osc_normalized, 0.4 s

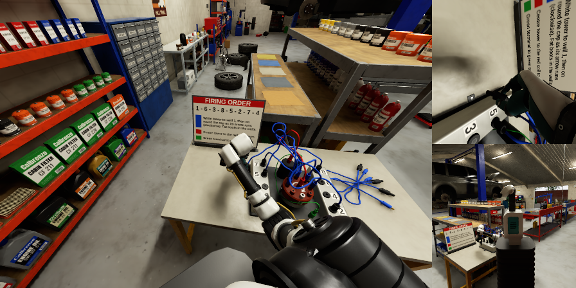R 416 -421 123, -35 -38 -85, 94 -12 -33, 5, tips 19 34 124, 15 63 125, 6 45 63, -10 43 56, -22 42 51. Base. Head -30 42. Camera 65 -46 725, 64 -37 -67, -50 -87 0

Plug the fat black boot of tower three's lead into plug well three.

[-0.132, 0.000, 0.205, -0.317, -0.333, 0.064, 1.00, 0.000, 0.000, 0.000, 0.000, 0.000, 0.000, 0.000, 0.000, 0.000, 0.000, 0.000, 0.000, 0.000, 0.000, 0.000, 0.000, 0.000, 0.000, 0.000, 0.000]
